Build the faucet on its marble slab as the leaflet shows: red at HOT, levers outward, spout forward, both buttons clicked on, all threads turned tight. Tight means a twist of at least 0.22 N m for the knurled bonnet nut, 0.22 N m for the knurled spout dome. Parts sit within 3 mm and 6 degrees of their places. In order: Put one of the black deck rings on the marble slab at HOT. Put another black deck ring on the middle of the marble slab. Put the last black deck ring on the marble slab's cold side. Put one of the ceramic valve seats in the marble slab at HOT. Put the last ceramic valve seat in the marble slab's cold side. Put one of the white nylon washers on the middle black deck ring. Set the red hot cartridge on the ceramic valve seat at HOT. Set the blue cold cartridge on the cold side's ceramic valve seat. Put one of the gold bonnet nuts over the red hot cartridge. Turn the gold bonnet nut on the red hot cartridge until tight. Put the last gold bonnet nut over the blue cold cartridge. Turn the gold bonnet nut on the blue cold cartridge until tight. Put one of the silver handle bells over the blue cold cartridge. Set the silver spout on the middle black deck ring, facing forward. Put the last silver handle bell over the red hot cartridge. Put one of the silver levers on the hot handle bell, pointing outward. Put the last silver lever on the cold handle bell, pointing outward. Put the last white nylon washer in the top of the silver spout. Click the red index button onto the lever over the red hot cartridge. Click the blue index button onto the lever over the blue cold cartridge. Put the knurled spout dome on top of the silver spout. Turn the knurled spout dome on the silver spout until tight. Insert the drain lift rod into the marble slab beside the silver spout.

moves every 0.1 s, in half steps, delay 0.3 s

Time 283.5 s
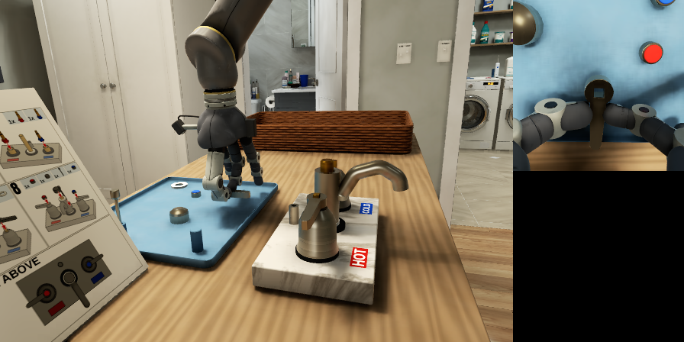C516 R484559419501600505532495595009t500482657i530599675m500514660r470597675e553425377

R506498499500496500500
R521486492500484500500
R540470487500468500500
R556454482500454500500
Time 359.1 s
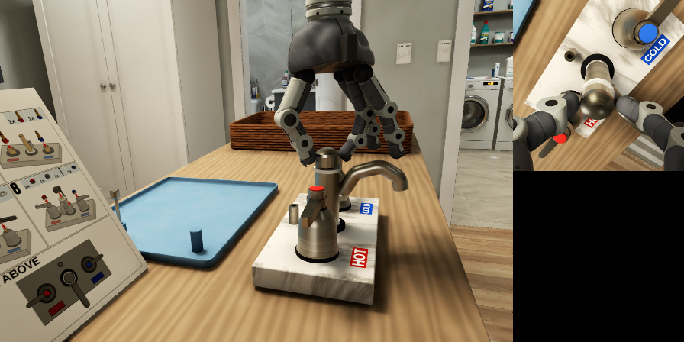C516 R525530379500600500597500524038t500468676i530594676m500529678r470595676e598394352

R502496500500410500500i500519488r500516489
R502496500500402500500i500514490r500514490
R502496500500404500500i500508494
R502494500500404500500i500504496r500506495
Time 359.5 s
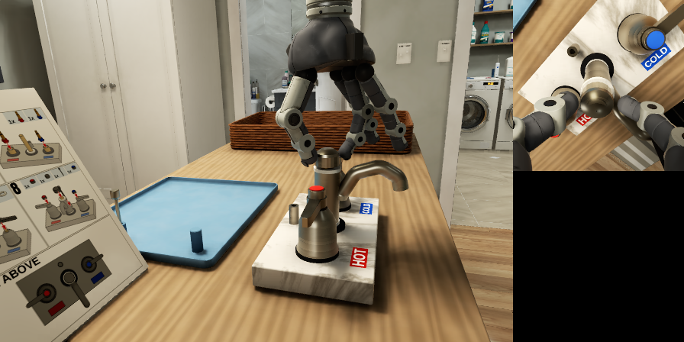C516 R525529378500600500589500546040t500467676i530609669m500530678r470608669e599393352

R502496500500404500500r500503497
R502498498500404500500i500501499
R502500500500404500500i500505496
R502502500500402500500i500505496
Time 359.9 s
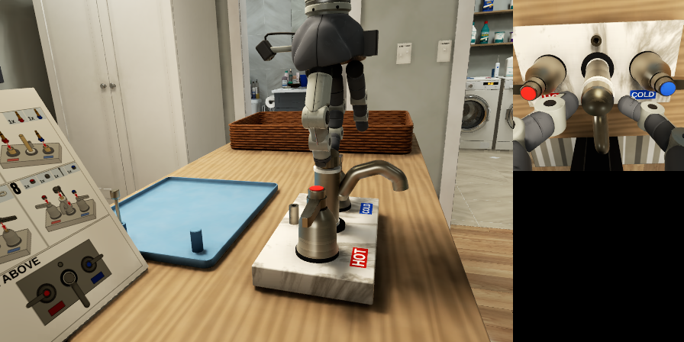C516 R525528379501600500533500594041t500467676i530624658m500531678r470622659e599393352

R504502497500402500500e478510534
R504500497500404500500
R502498500498404500500
R502500498500404500500
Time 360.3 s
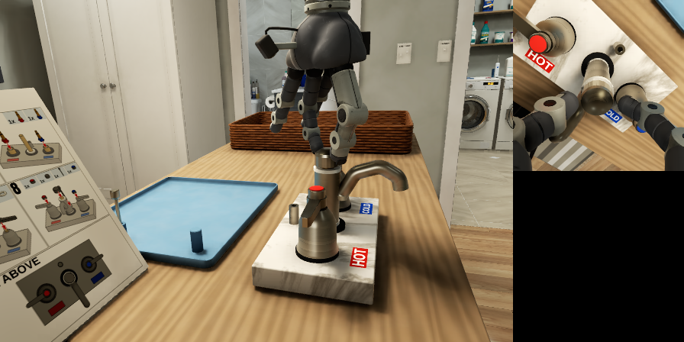C516 R525528379500600501450500587041t500467676i530625657m500531678r470624657e600393354

R504502497500404500500
R504500497500404500500
R504500499500404500500
R504500499500404500500
